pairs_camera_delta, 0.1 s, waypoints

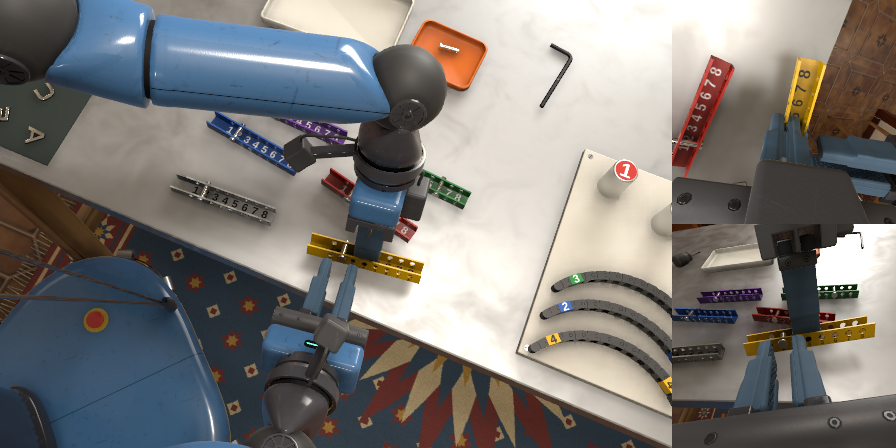R 1 58 746, 23 -69 69, 97 24 -8, 17. L 36 27 773, -10 66 75, -25 71 -66, 2. Camera 792, 3 -34 -94

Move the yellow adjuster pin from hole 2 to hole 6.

R: position x=+2 y=-3 z=+3 rotation rx=+0.0 ry=+0.2 rz=+0.5 | L: position x=+0 y=-1 z=-2 rotation rx=-1.6 ry=-0.8 rz=-0.6 grip=-2
